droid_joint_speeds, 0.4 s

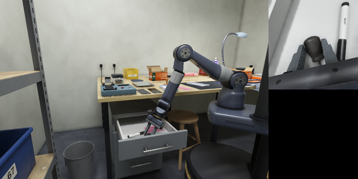R joints -29 68 90 -63 -17 -164, 497 313 26, 29 46 -84, 95 -23 20, 36. Torso joints 307. Camera 177 1036 505, 49 -84 -22, -87 -50 -1

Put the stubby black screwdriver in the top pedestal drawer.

[0.00, 0.02, -0.01, 0.02, 0.00, -0.02, 0.54, 0.000]
